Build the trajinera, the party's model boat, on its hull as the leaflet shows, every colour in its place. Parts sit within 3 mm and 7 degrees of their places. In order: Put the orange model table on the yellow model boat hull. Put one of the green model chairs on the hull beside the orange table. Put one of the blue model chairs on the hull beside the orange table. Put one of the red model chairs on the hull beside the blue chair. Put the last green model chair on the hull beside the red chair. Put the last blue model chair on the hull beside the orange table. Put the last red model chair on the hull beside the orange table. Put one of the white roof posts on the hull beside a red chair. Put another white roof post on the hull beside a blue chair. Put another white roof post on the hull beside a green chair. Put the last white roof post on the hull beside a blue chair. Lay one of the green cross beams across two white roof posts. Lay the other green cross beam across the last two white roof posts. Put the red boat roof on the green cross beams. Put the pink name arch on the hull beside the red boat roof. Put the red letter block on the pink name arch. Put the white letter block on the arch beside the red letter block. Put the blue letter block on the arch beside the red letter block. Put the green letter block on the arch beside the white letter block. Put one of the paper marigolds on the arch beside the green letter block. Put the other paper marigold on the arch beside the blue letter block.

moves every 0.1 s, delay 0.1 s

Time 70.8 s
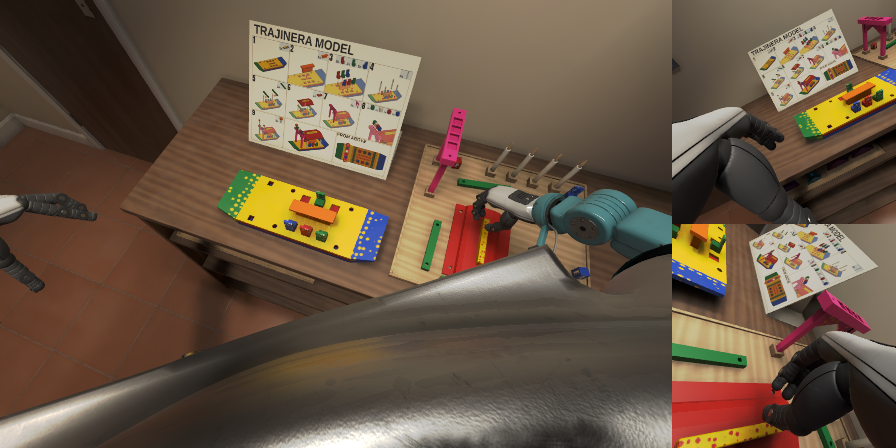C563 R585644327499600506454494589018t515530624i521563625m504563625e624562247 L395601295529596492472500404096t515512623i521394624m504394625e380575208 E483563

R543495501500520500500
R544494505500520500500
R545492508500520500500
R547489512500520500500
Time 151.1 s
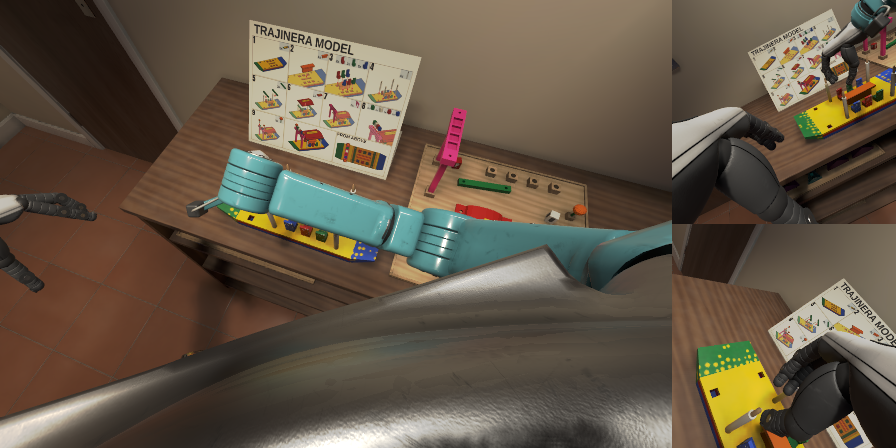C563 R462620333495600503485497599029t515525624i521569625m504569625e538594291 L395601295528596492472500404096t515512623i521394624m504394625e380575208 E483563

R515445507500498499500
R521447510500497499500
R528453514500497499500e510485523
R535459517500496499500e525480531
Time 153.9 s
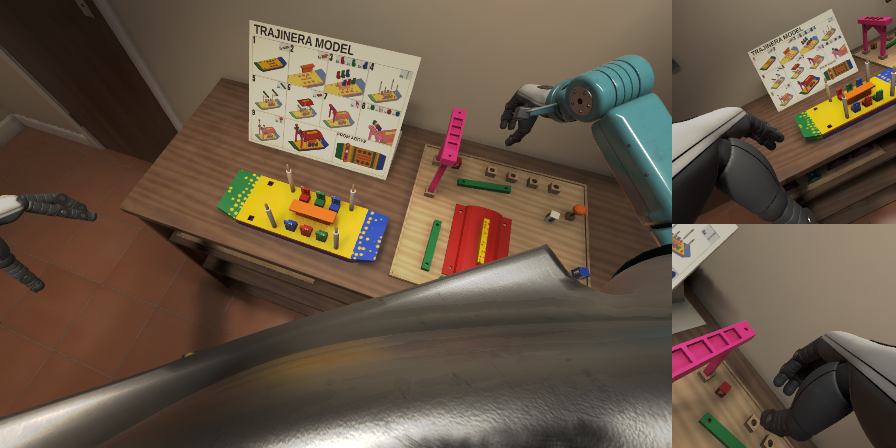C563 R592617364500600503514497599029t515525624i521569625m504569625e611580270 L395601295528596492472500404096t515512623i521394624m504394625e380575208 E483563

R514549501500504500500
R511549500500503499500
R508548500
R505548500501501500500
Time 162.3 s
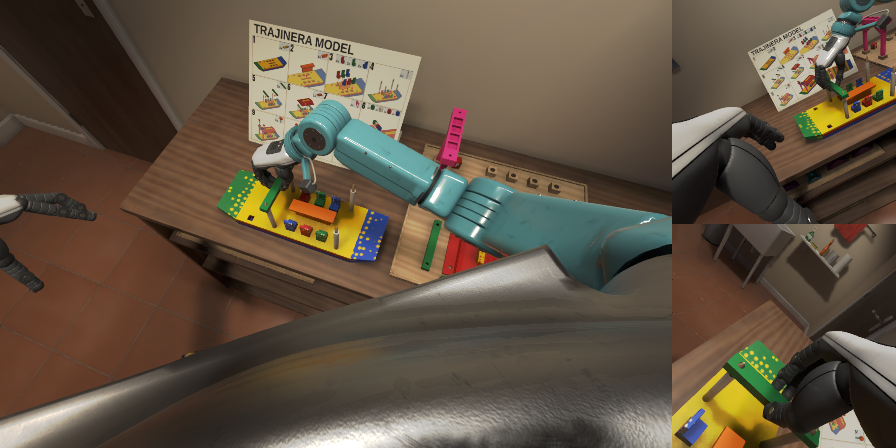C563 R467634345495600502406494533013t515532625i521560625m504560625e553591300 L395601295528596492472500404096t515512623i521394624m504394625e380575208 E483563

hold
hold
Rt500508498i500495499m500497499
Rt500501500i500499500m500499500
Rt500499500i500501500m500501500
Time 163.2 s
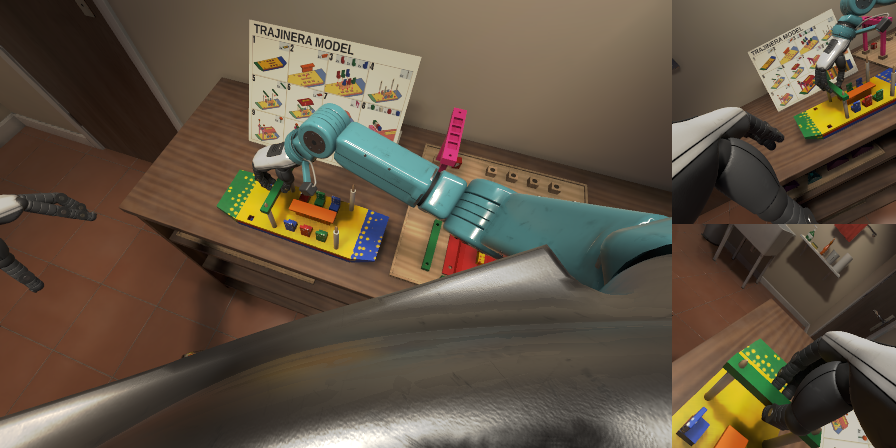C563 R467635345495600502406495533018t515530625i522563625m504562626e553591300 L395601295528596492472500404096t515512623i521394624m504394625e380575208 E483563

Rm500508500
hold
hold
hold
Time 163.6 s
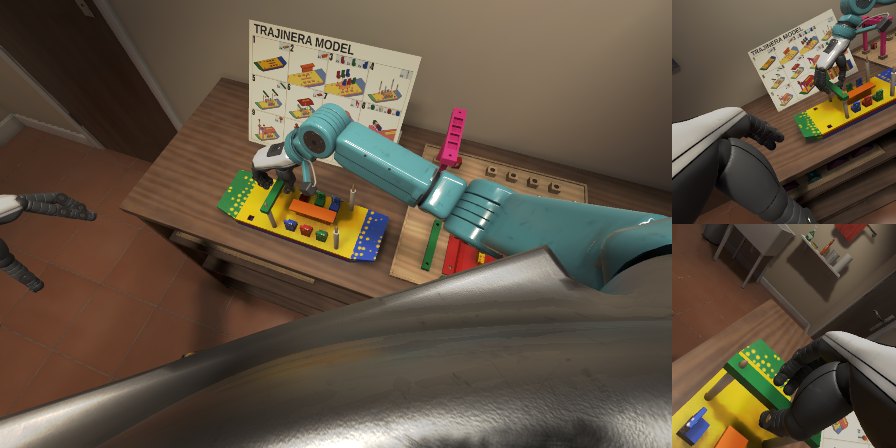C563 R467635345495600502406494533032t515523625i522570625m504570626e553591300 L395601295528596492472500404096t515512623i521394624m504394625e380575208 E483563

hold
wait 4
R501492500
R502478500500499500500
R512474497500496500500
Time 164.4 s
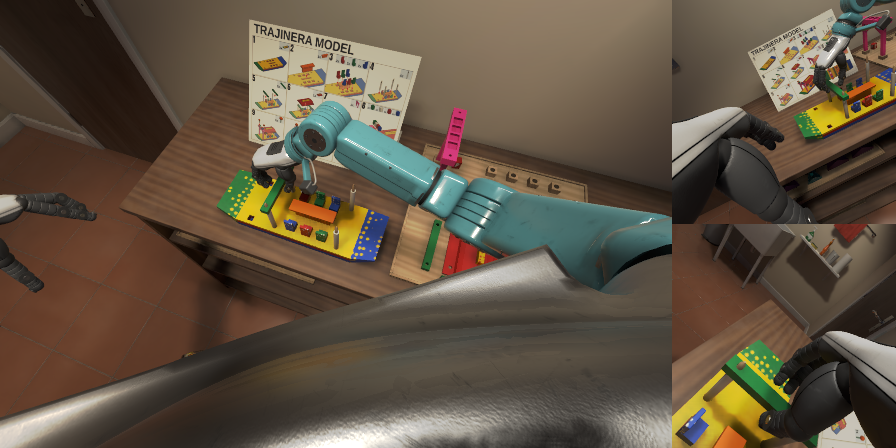C563 R467632345495600502406495533033t515523625i522571625m504571626e553591300 L395601295528596492472500404096t515512623i521394624m504394625e380575208 E483563

R529481492500492500500
R544495488500490499500
R551507487499489499500
R552515487499490500500
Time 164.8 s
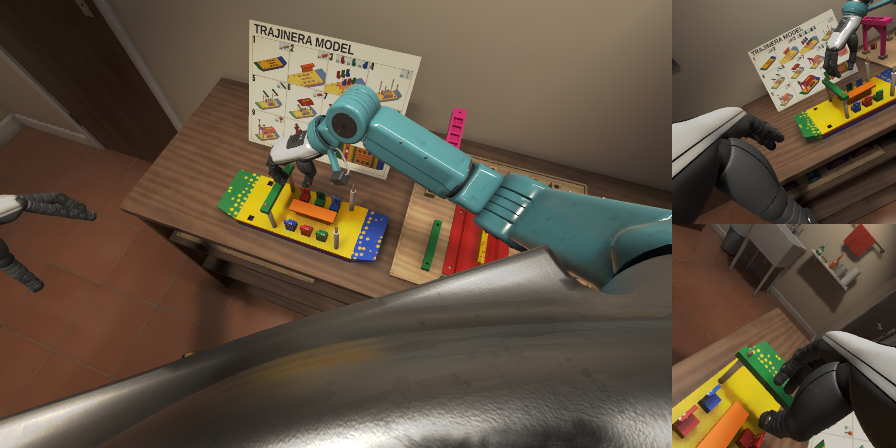C563 R480626342495600502402495522033t515523625i522571625m504571626e564589301 L395601295529596492472500404096t515512623i521394624m504394625e380575208 E483563

R552517487499492500500
R552518487499494499500
R552518486500496499500e541494478
R552517486
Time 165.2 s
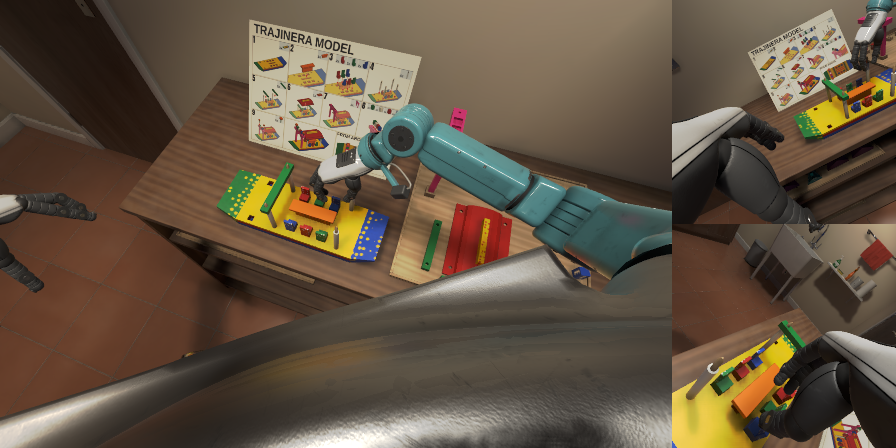C563 R502633336495600501401495511033t515523625i522571625m504571626e584588295 L395601295529596492472500404096t515512623i521394624m504394625e380575208 E483563

R552517486499501499500
R551518487499503499500
R551518487500505499500
R552518487500507500500
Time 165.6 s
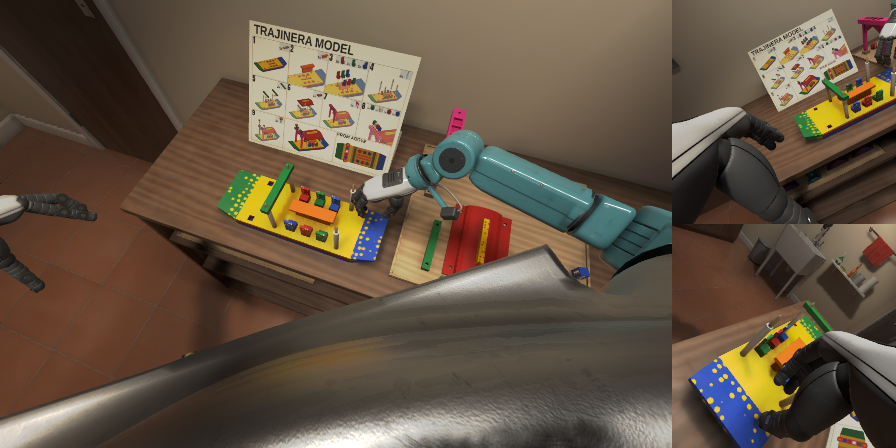C563 R524641330496600501401496513033t515523625i522571625m504571626e601584284 L395601295529596492472500404096t515512623i521394624m504394625e380575208 E483563

R552517487500509500500
R552517487500511499500
R551518487500513499500
R544519489499512499500
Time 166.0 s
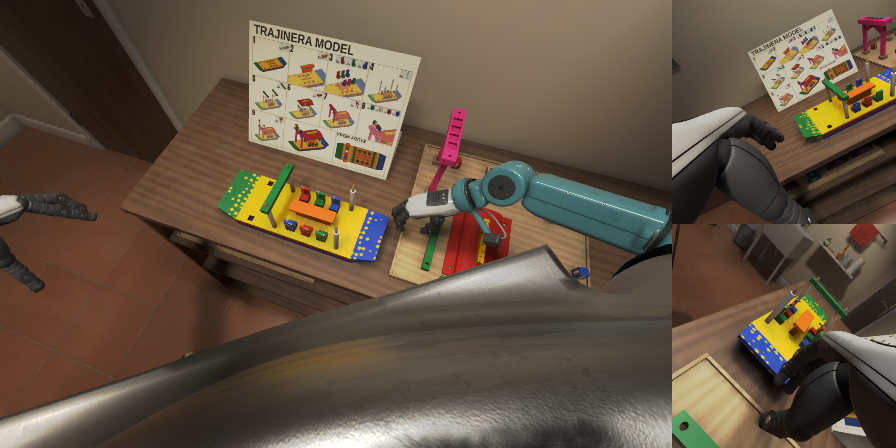C563 R546648324496600501404496527033t515523625i522571625m504571626e615574274 L395601295529596492472500404096t515512623i521394624m504394625e380575208 E483563

R532522492499509499500
R519518495500506500500
R508509498
hold
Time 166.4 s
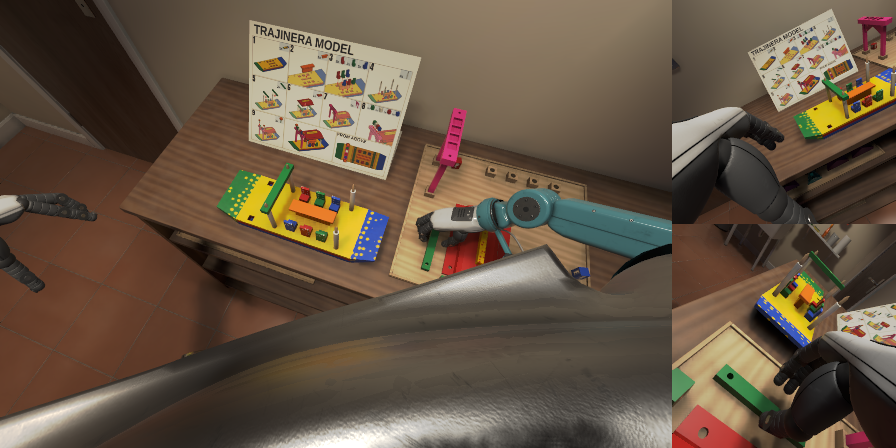C563 R558656321497600501408496538033t515523625i522571625m504571626e620569268 L395601295529596492472500404096t515512623i521394624m504394625e380575208 E483563

hold
hold
R499511499
R498520499
R498516499
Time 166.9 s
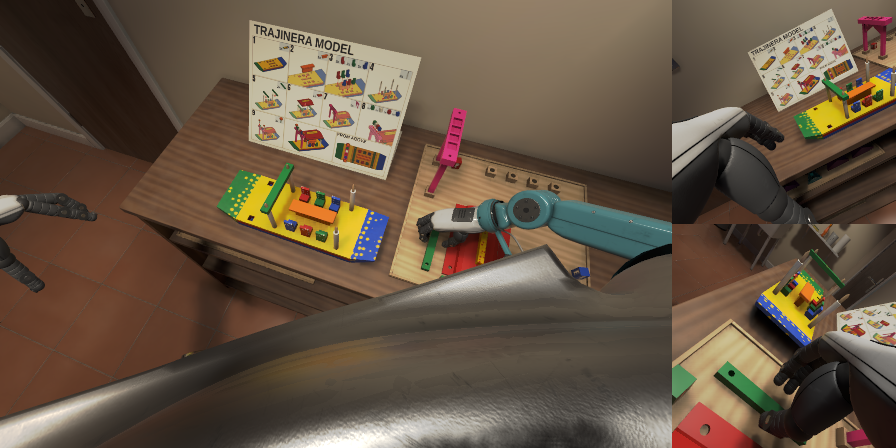C563 R558657321497600501408497538033t515523625i522571625m504571626e619570267 L395601295528596492472500404096t515512623i521394624m504394625e380575208 E483563

hold
R501501500
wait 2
R500501500t500508500i500495500m500494500
R500501500500499500500
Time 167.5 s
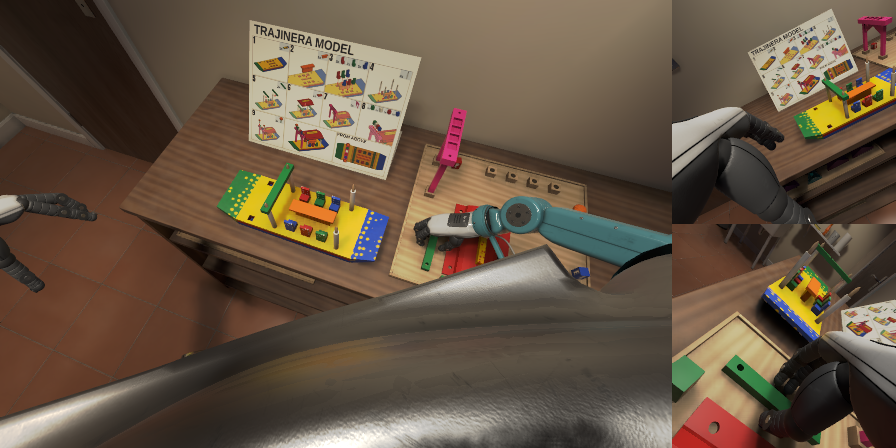C563 R557661321497600501408497538033t515523625i522571625m504571626e617573267 L395601295528596492472500404096t515512623i521394624m504394625e380575208 E483563

Ri500495500m500494500
R500501500500500500500t500507500i500494500m500494500
Rt500507500i500495500m500494500
R499501500t500507500i500494500m500494500
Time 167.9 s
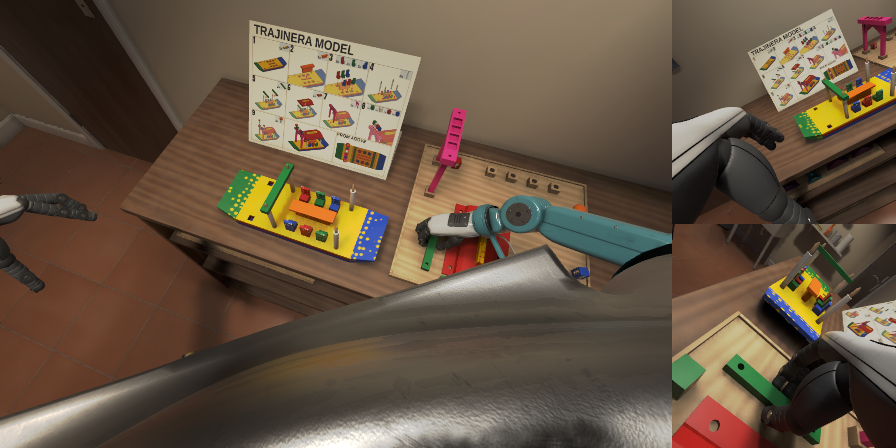C563 R558661321497600501407497538020t515529625i522565626m504564626e617573267 L395601295528596492472500404096t515512623i521394624m504394625e380575208 E483563

Rt500506499i500494500m500494499
Rt500507498i499497499m500498499
Rt501514496i499495498m500497498
Rt501520493i499492496m500495497
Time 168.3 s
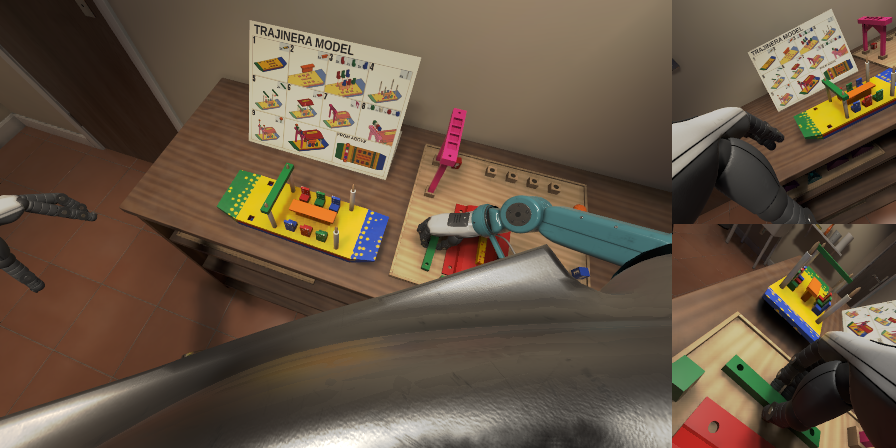C563 R557661321497600501407497538015t515531626i522560626m504560626e617573267 L395601295528596492472500404096t515512623i521394624m504394625e380575209 E483563

R499493500t501520493i499490496
R496477501i499489496m501493497
R487464503t501518494
R474461504i500488496
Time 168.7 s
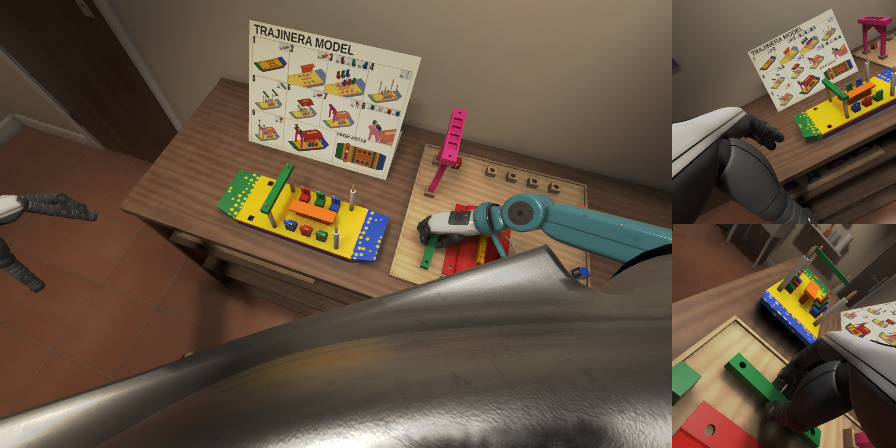C563 R557657321497600501407497538013t515533625i521561625m504561626e619570268 L395601295528596492472500404096t515512623i521394624m504394625e380575208 E483563

R462464507
R455469508500499500500
R452472508
R452473508e473530512
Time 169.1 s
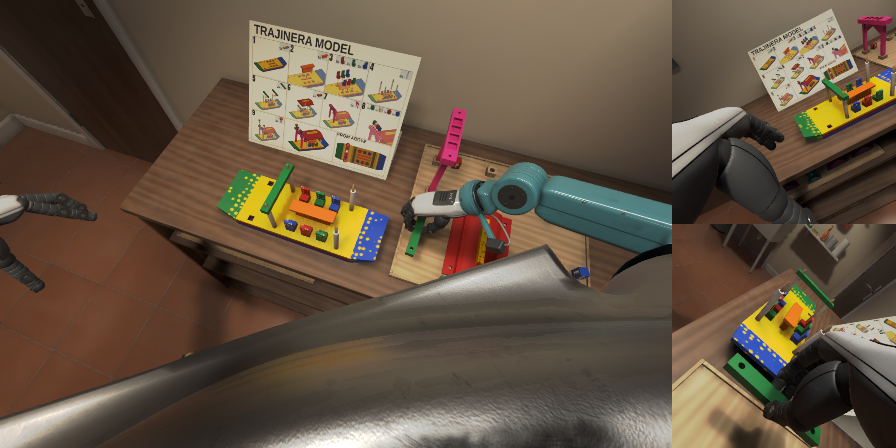C563 R543642324498600501407497537013t515533625i521561625m504561626e617571271 L395601295528596492472500404096t515512623i521394624m504394625e380575208 E483563

R452473509
R451474508
R451474508500499501500
R452475508
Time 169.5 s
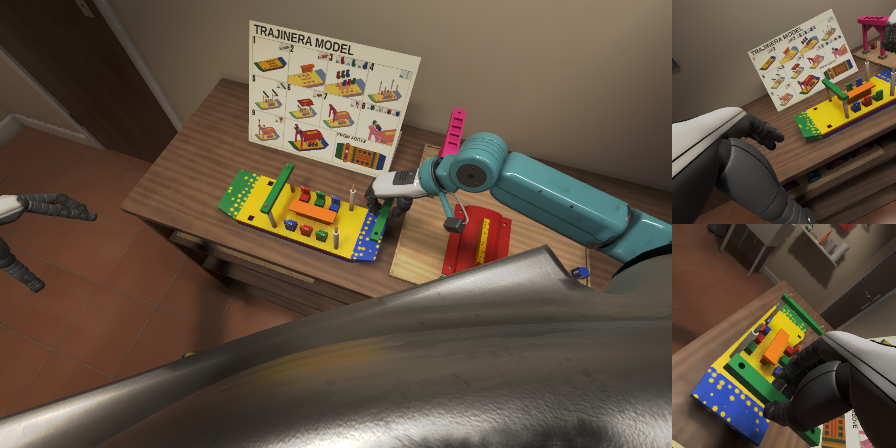C563 R522631327498600501407497537013t515533625i521561625m504561626e605583278 L395601295528596492472500404096t515512623i521394624m504394625e380575208 E483563

R460485507
R473501504
R486510502
R495507501
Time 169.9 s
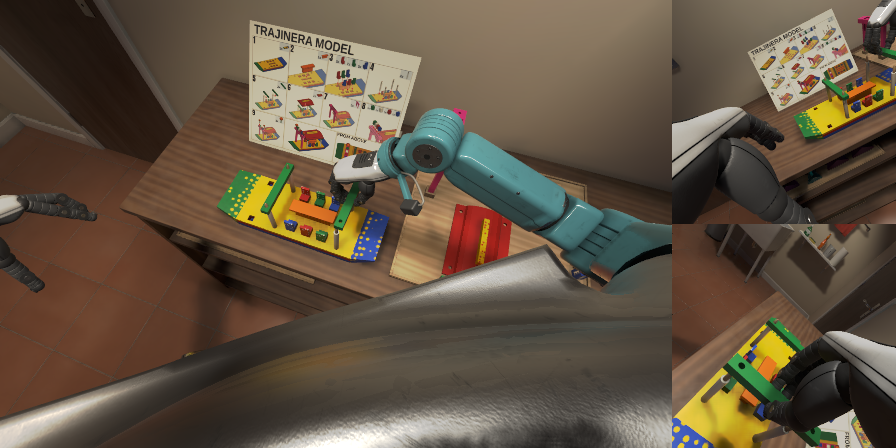C563 R506625330497600501407497536013t515533625i521561625m504561626e591590286 L395601295528596492472500404096t515512623i521394624m504394625e380575208 E483563

R499502500
hold
hold
R500502500501498500500
R500503501502497500500
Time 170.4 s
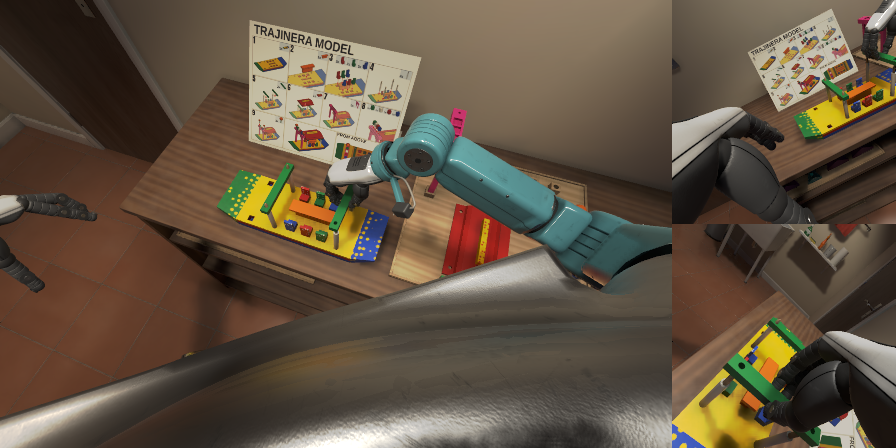C563 R504627330497600501407497536013t515533625i521561625m504561626e589590286 L395601295528596492472500404096t515512623i521394624m504394625e380575208 E483563

R500504501
R500504501500499500500
R500506500
R500507500
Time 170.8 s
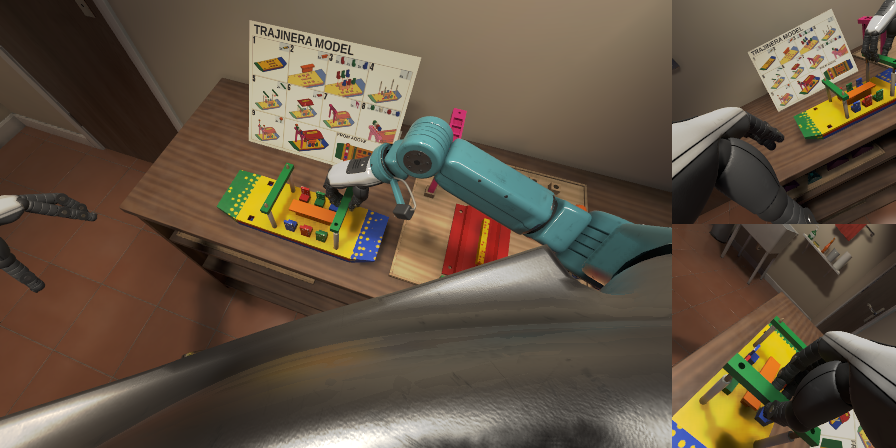C563 R504629331497600502406496533013t515533625i521561625m504561626e590590286 L395601295528596492472500404096t515512623i521394624m504394625e380575208 E483563

R500508500
R500508500
R500508500
R500507500
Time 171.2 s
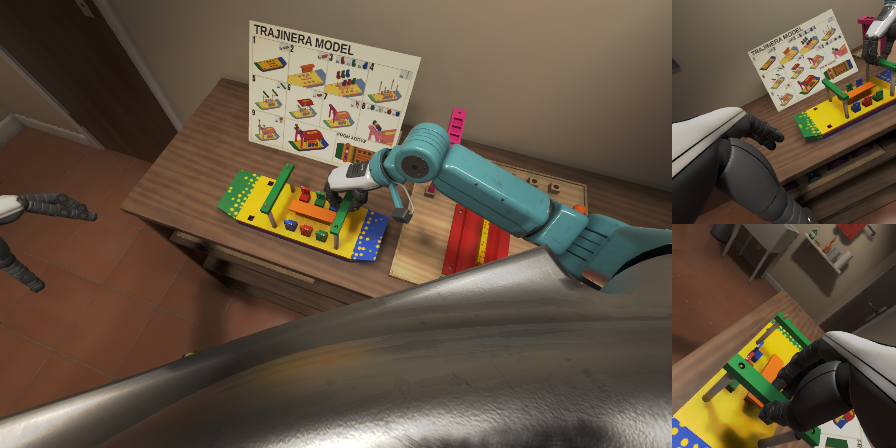C563 R504632331497600502406496533013t515533625i521561625m504561626e589591285 L395601295528596492472500404096t515512623i521394624m504394625e380575208 E483563

R500507500
R500507500
R500505500
hold
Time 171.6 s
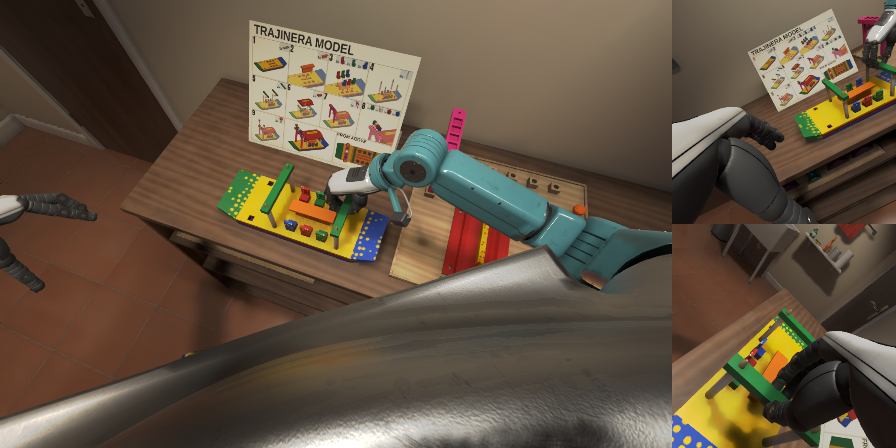C563 R504635331497600502406496533013t515533625i521561625m504561626e589591285 L395601295528596492472500404096t515512623i521394624m504394625e380575208 E483563

hold
Rt501509497i500494498m500496498
Rt501500500i500499500m500499500
R500501499t500499500i500501500m500501500
Rt500499500i500502500m500502500
Rt500499500i500503500m500503500
R500500500t500498500i500503500m500503500
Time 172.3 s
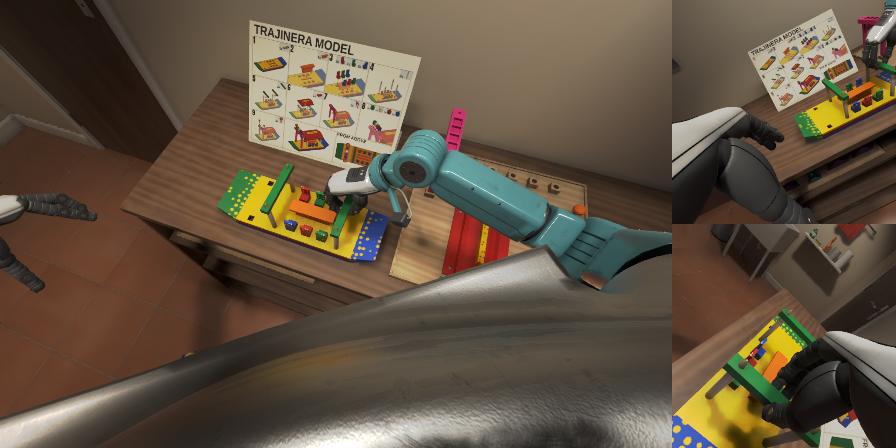C563 R504635331497600502406496533017t516531625i522562626m504562626e589592285 L395601295528596492472500404096t515512623i521394624m504394625e380575208 E483563

Rt500492499i500508500m500508500
Rt500493500i500506500m500506500
Ri500504500
Rt500499500
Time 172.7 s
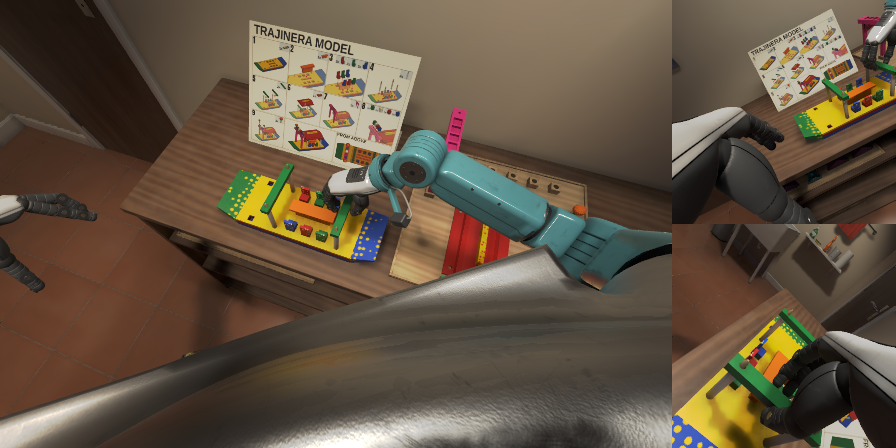C563 R504635331497600502406496533029t515525625i522569625m504569626e589592285 L395601295528596492472500404096t515512623i521394624m504394625e380575208 E483563

hold
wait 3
R500491500
R500477500
R501463500
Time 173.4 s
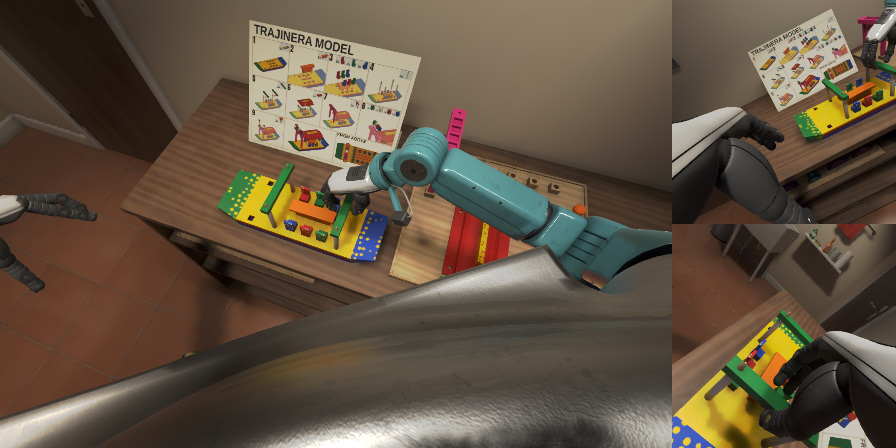C563 R504632331497600502406496533031t515524625i522570626m504570626e589591285 L395601295528596492472500404096t515512623i521394624m504394625e380575208 E483563

R503452500
R505446500
R507444499
R510445499e504485518
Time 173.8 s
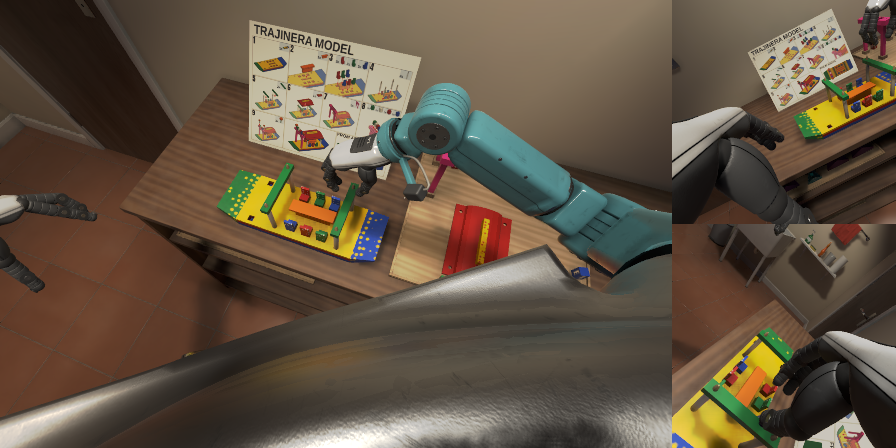C563 R506612331497600503406496533031t515524625i522570626m504570626e591587291 L395601295528596492472500404096t515512623i521394624m504394625e380575208 E483563

R514446499e505484517
R521449498
R528453497
R537461496
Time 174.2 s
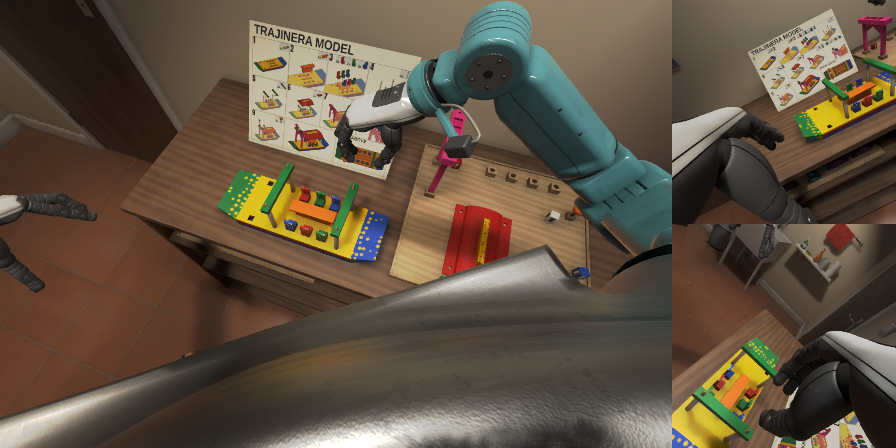C563 R513590330497600503406496533031t515524625i522570626m504570626e594579298 L395601295529596492472500404096t515512623i521394624m504394625e380575208 E483563

R545472495
R552484494499501500500e544477471
R554494493e543481459
R555502493e534491452
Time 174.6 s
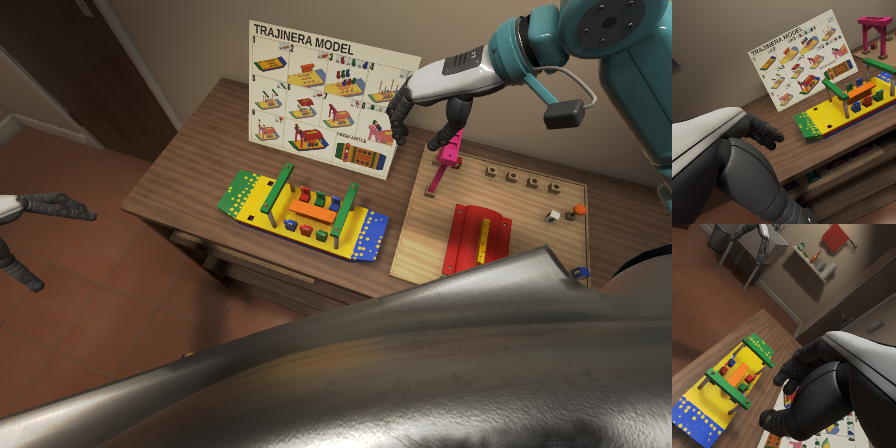C563 R532579327496600502406496534031t515524625i522570626m504570626e609569292 L395601295529596492472500404096t515512623i521394624m504394625e380575208 E483563

R554509494e519506450
R554516495e506519452
R553521495499501499500
R551527494
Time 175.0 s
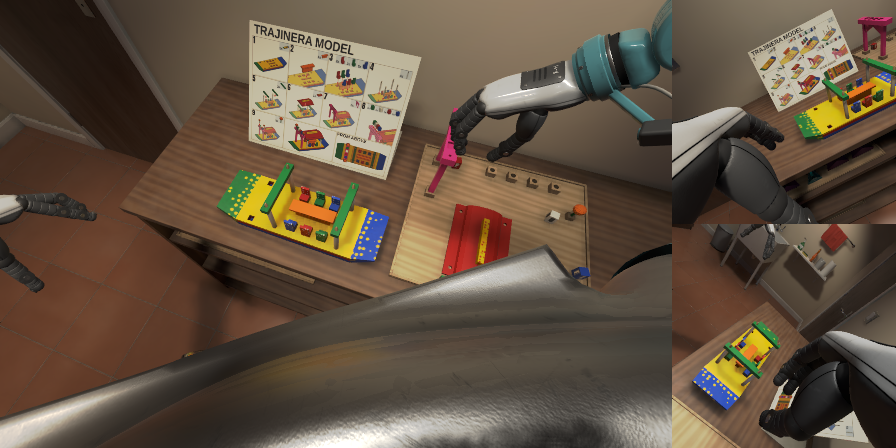C563 R555583324496600502406495534031t515524625i522570626m504570626e618570272 L395601295529596492472500404096t515512623i521394624m504394625e380575208 E483563

R547532495
R542538495
R535543496
R529547497
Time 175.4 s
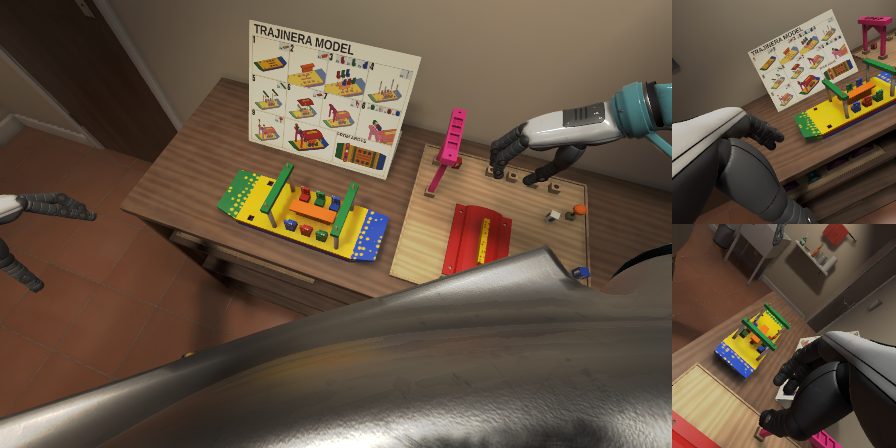C563 R573596322496600502406496535031t515524625i522570626m504570626e615578255 L395601295529596492472500404096t515512623i521394624m504394625e380575208 E483563

R523548498
R518549498500501499500
R514549498
R510548498
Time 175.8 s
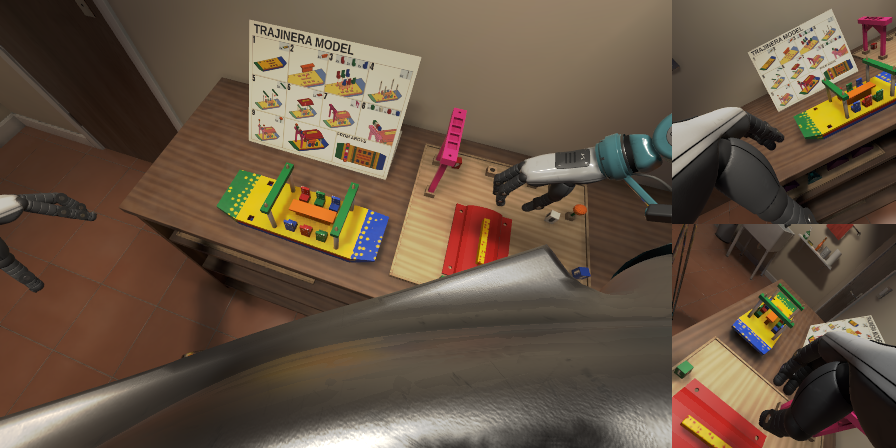C563 R583617321496600501407496535031t515524625i522570626m504570626e611582247 L395601295528596492472500404096t515512623i521394624m504394625e380575208 E483563

R507548499
R505547500
R504546500
R503542499
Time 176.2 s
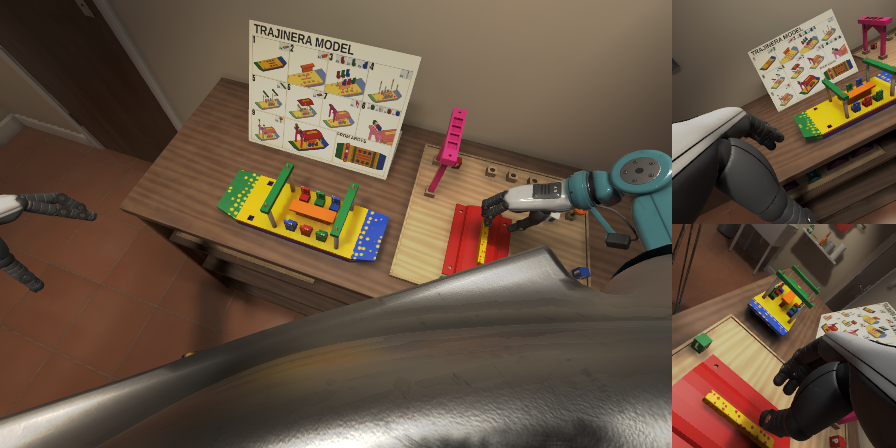C563 R586637320496600501407496535031t515524625i522570626m504570626e606586244 L395601295528596492472500404096t515512623i521394624m504394625e380575208 E483563

R501535499
R500523500
R500510500
hold
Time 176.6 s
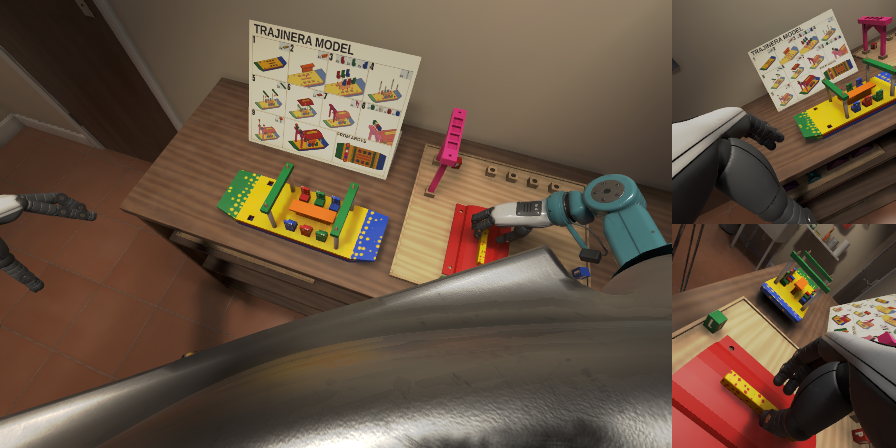C563 R586650320497600501407496535031t515524625i522570626m504570626e603590246 L395601295528596492472500404096t515512623i521394624m504394625e380575208 E483563

hold
hold
R500511501
R500521501
R500517500
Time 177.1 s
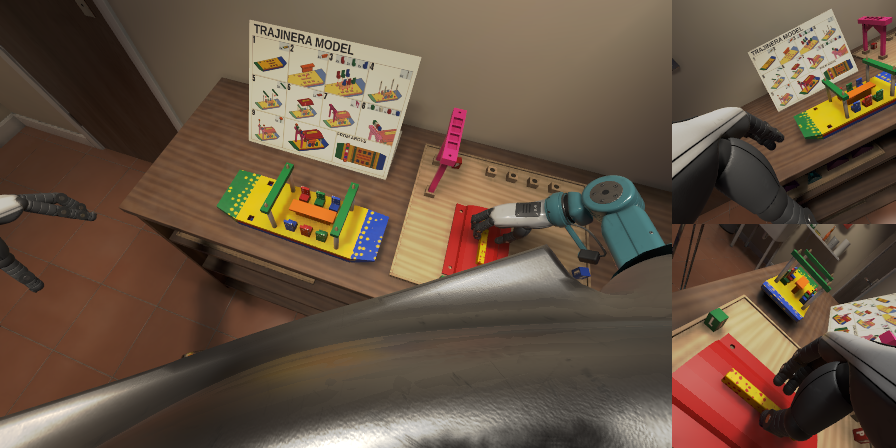C563 R586651320497600502407497535031t515524625i522570626m504570626e602590246 L395601295528596492472500404096t515512623i521394624m504394625e380575208 E483563

R500506500
hold
hold
Rt500509500i500495500m499495501
hold
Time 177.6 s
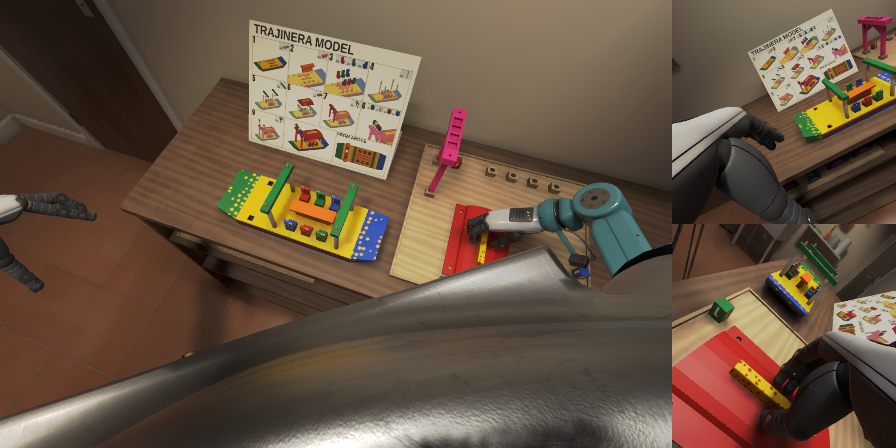C563 R586655320497600502407496535031t515524625i522570626m504570626e601591247 L395601295528596492472500404096t515512623i521394624m504394625e380575208 E483563

Rt500509500i500495500m500495501
Rt501508500i500495501m500493500
Ri500495500m500493499
Rt501507499i500495500m500492498
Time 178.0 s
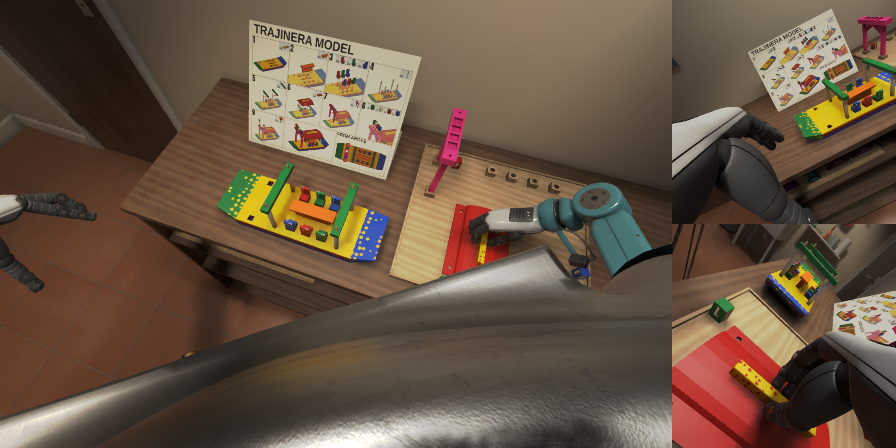C563 R586655320497600501407497535015t516534625i522564626m504564627e601591247 L395601295528596492472500404096t515512623i521394624m504394625e380575208 E483563

Rt501509497i499494499m501492497
Rt500510497m501492497
Rt500510497i499495500
Rt500512496
Rt499513496i500494499
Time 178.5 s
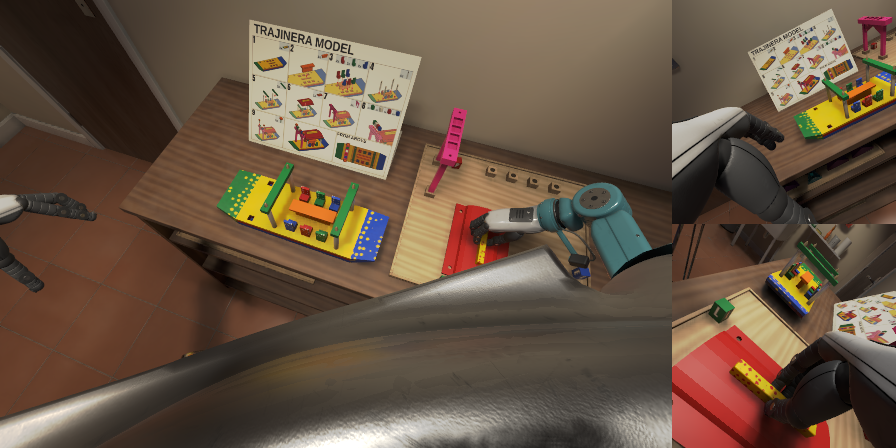C563 R586655320497600501407496535010t516536625i521560627m504560627e601591247 L395601295528596492472500404096t515512623i521394624m504394625e380575208 E483563

Rt499515496i500492498
hold
R500491500
R499474500
R495457500500497500500e509491495
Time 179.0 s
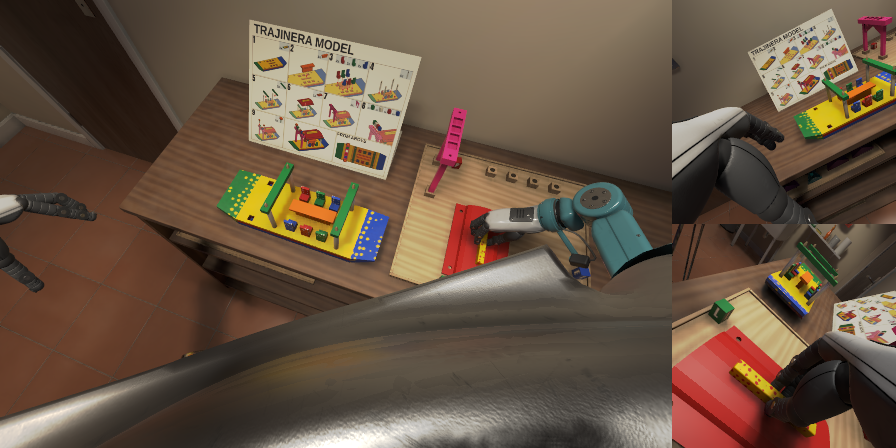C563 R586654320497600501407497536009t515536625i522560627m504560627e601591247 L395601295528596492472500404096t515512623i521394624m504394625e380575208 E483563

R489447498500494500500
R480448496500490500500
R471456494499486500500
R464468494499482501500
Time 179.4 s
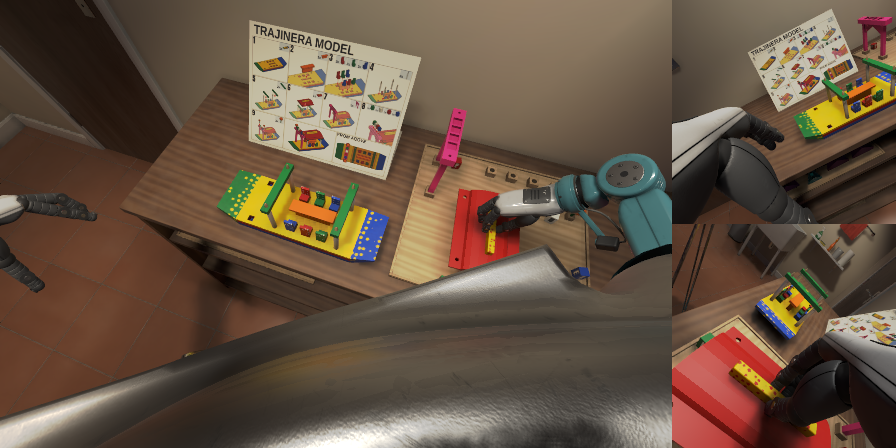C563 R581635320497600501404497528009t515536625i522560627m504560627e606587245 L395601295528596492472500404096t515512623i521394624m504394625e380575208 E483563

R461480494500480501500
R459488494500480501500
R459492495500480500500
R458493498500480500500
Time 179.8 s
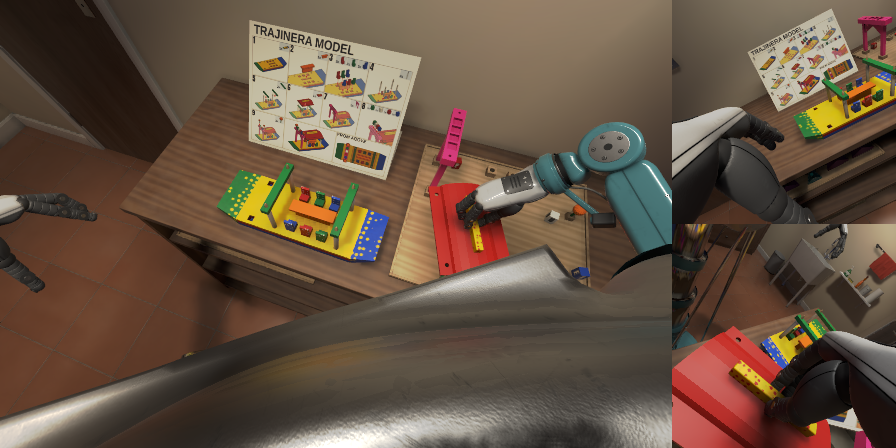C563 R565625317497600500400497501009t515536625i522560627m504560627e608585253 L395601295528596492472500404096t515512623i521394624m504394625e380575208 E483563

R458493501500480501500e488508535
R457493503500480501500
R456493505500480501500
R455493507500480501500
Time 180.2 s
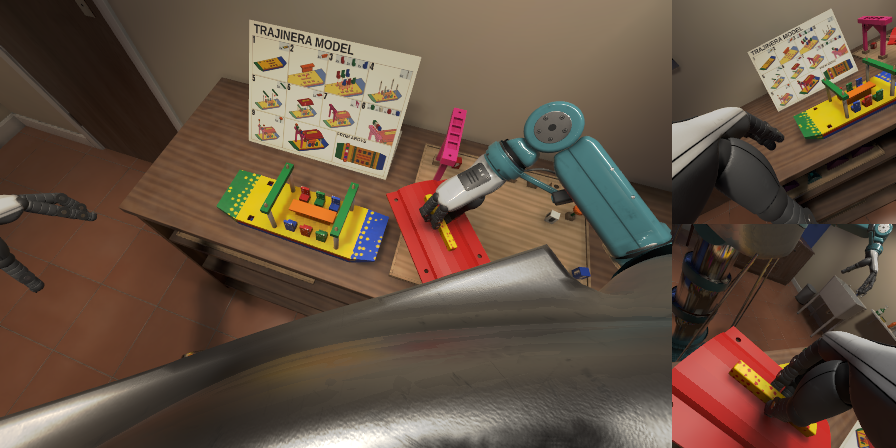C563 R548622317497600499404497472009t515536625i522560627m504560627e604588267 L395601295528596492472500404096t515512623i521394624m504394625e380575208 E483563

R455493509500480501500e470503545
R454493511500480500500e469497547
R454493513500480500500e467491548
R454493515500480500500e464487547
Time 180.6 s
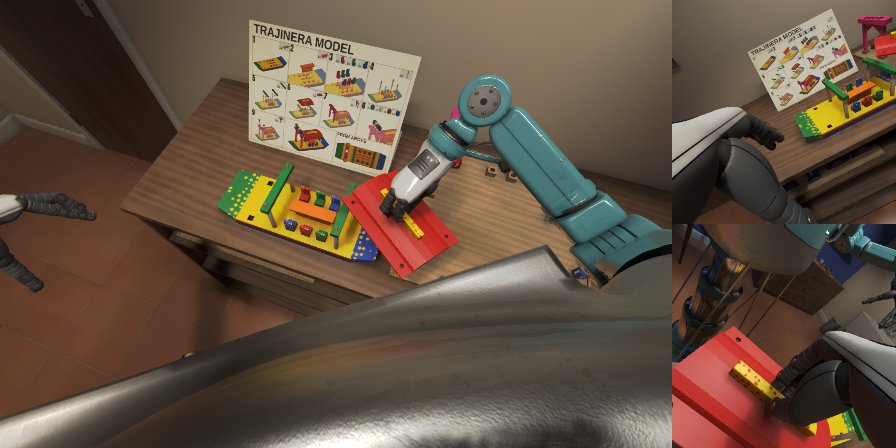C563 R529620321497600498417497445009t515536625i522560627m504560627e592589286 L395601295528596492472500404096t515512623i521394624m504394625e380575208 E483563

R453493517500481501500e458486544
R452492518500481501500e453483541
R452492519500480501500e448478539
R452493521501480500500e445471536
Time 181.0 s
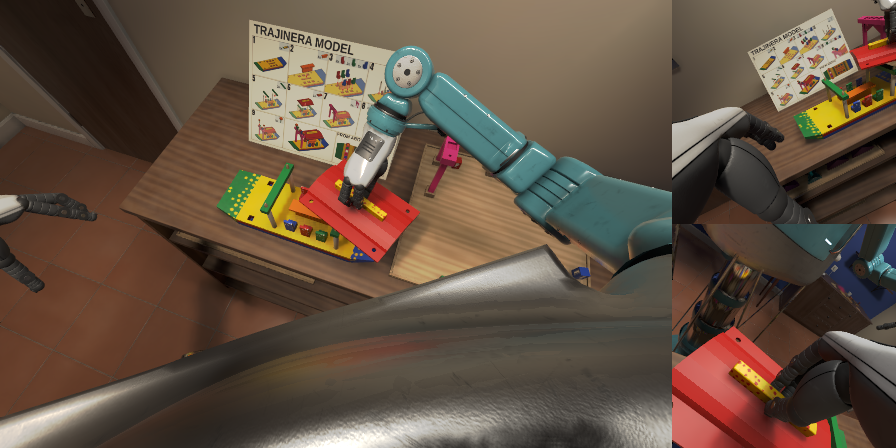C563 R509617328498600497436496423009t515536625i522560627m504560627e575583305 L395601295528596492472500404096t515512623i521394624m504394625e380575208 E483563

R452494523501481500500e439469529
R460501519501484500500e444473519
R473512512500489501500e460482509
R487515506500495501500e479490503
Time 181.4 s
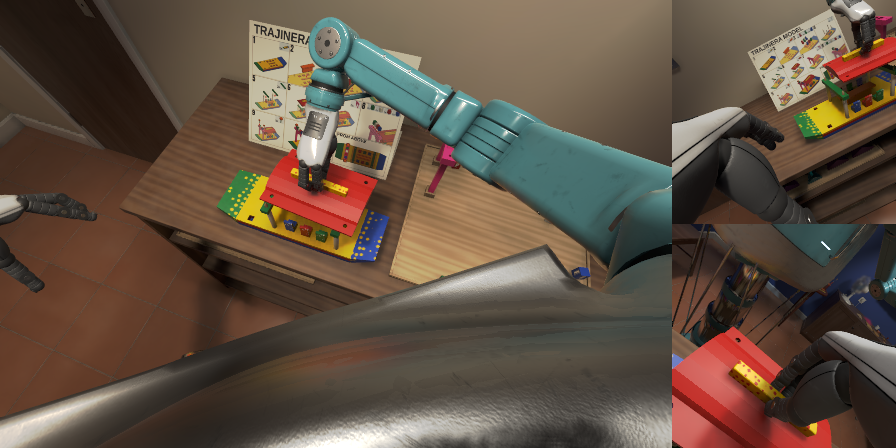C563 R490616336499600496459496409009t515536625i522560627m504560627e551571318 L395601295528596492472500404096t515512623i521394624m504394625e380575208 E483563

R496508503e493496501
R500501501501500500500
hold
hold
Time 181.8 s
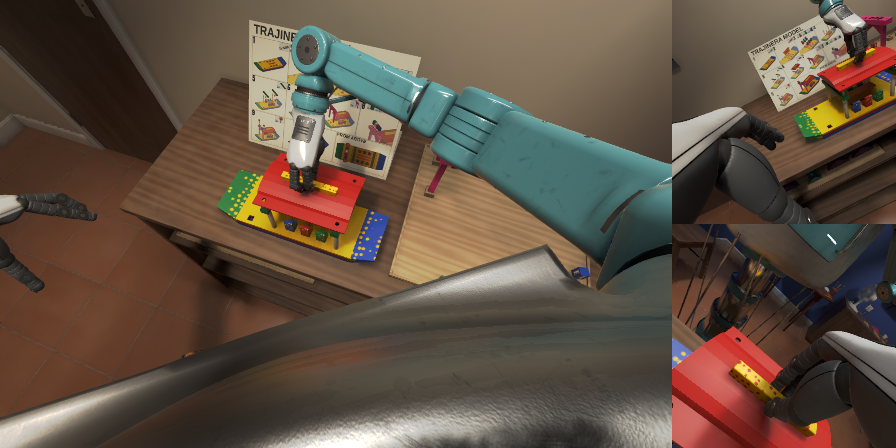C563 R487620338499600496464496407009t515536625i522560627m504560627e545568319 L395601295528596492472500404096t515512623i521394624m504394625e380575208 E483563

R499501501
R499502501500501499500
R498503501e497495503
R499503501e498495504
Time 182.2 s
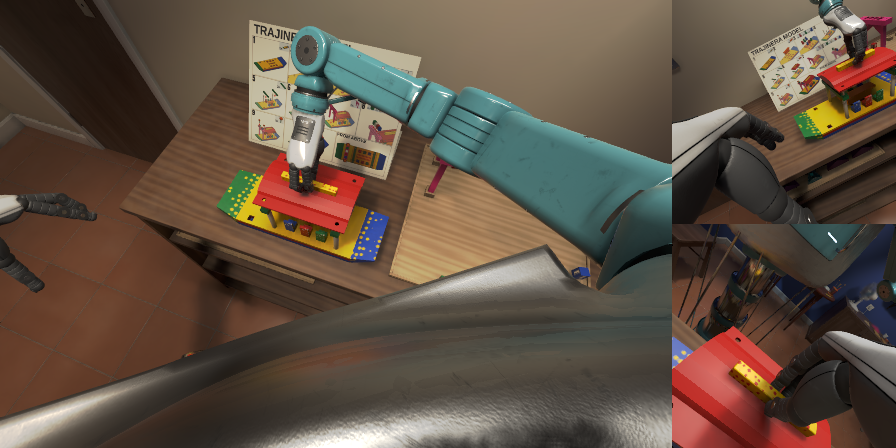C563 R486620338499600497463497407009t515536625i522560627m504560627e544568319 L395601295528596492472500404096t515512623i521394624m504394625e380575208 E483563

R500504501e498498502
R500505500e498500500
R500505499e498501500
R500504500
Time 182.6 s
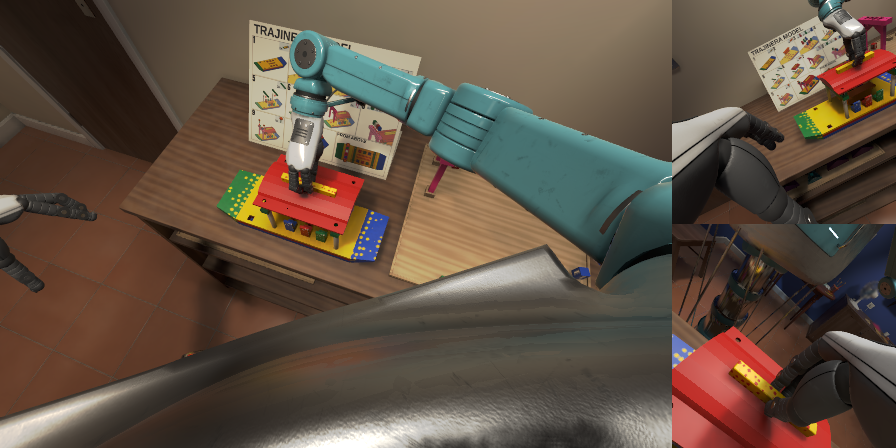C563 R486622339500600497463497407009t515536625i522560627m504560627e544567319 L395601295528596492472500404096t515512623i521394624m504394625e380575208 E483563

R500504500
R500504500
R500504500
R500503500
